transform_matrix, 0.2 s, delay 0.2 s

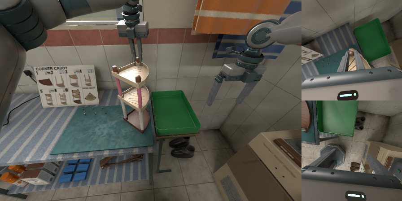R 477 -370 266, 0 0 -100, 0 -100 0, 128. L 742 6 376, 23 -7 -97, -27 -96 0, 20. Base. Camera 142 -10 582, 76 -7 -65, -9 -100 0
right matrix: 1.000 0.000 -0.003 0.477 0.000 -1.000 0.002 -0.370 -0.003 -0.002 -1.000 0.266; gripper: 0.128
left matrix: 0.935 -0.269 0.231 0.742 -0.261 -0.963 -0.068 0.006 0.240 0.003 -0.971 0.376; gripper: 0.020
base: 0.000 0.000 0.000

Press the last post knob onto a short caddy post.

right matrix: 1.000 0.000 -0.002 0.476 0.000 -1.000 0.001 -0.370 -0.002 -0.001 -1.000 0.266
left matrix: 0.935 -0.270 0.232 0.741 -0.261 -0.963 -0.068 0.006 0.241 0.003 -0.970 0.379; gripper: 0.000
